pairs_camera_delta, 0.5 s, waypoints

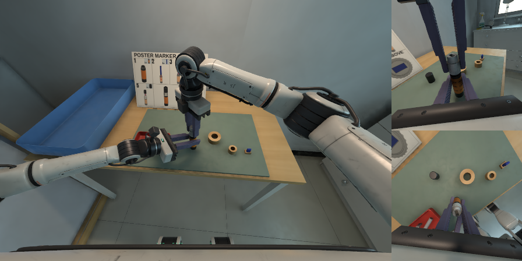R -12 1 521, 0 66 75, 61 60 -52, 29. L -4 36 567, 80 -11 59, 51 65 -57, 29. Base. Head 0 49. Camera 1278, 0 -66 -75

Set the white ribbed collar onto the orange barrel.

R: position x=+0 y=+2 z=+2 rotation rx=-0.1 ry=+24.8 rz=+28.9 grip=-29 | L: position x=-1 y=+3 z=+3 rotation rx=-0.3 ry=-0.6 rz=+0.3 grip=-29 | base forward=+0 left=+0 turn_left=+0.0
